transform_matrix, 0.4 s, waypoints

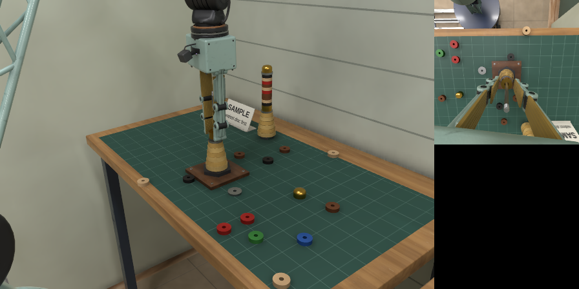R 314 -614 940, 0 0 -100, 99 -15 0, 45. Camera -501 -74 1343, 75 -50 -42, -57 -82 -4
matrix: 0.147 0.989 -0.002 0.314 0.989 -0.147 0.001 -0.614 0.000 -0.002 -1.000 0.940; gripper: 0.045

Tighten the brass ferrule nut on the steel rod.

matrix: -0.036 0.999 -0.002 0.315 0.999 0.036 0.000 -0.614 0.000 -0.002 -1.000 0.939
